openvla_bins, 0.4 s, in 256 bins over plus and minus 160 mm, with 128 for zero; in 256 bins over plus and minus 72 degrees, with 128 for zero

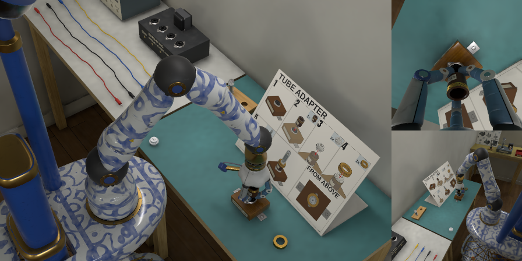R 166 191 1666, 1 66 75, 64 -58 51, 13, tips 0 -14 144, 12 5 143, -14 7 144. Base. Camera 1423, 0 -66 -75

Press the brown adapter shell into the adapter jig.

128 128 128 128 128 128 25 128 124 130 135 130 130 121 132 131 128 128 128
